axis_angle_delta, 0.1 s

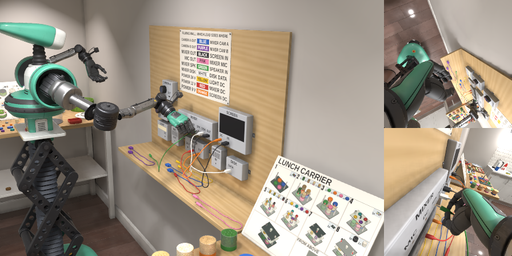R 551 -475 210, 42 -19 -89, -3 -98 20, 0, tips 18 35 106, 19 56 108, 7 45 62, -10 43 55, -23 42 50. L 406 253 408, 35 -91 -21, -10 -25 96, 20, tips 15 -29 124, 21 -64 125, 4 -65 125, -12 -65 122, -28 -67 109. Base. Camera -354 -1934 737, 51 82 -28, 85 -53 1

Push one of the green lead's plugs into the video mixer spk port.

right position: 0.5 -0.1 0.0; rotation: -0.17 0.91 -0.39 1.0; gripper: 0.0; thumb: 0.1 1.0 -0.5; index: 0.2 -1.0 -0.7; middle: 0.0 0.1 -0.1; ring: 0.0 0.1 -0.1; little: 0.0 0.0 0.0
left position: 0.0 0.0 0.0; gripper: 2.0; thumb: 0.0 0.0 0.0; index: 0.0 0.0 0.0; middle: 0.0 0.0 0.0; ring: 0.0 0.0 0.0; little: 0.0 0.0 0.0
base: 0.0 0.0 0.0
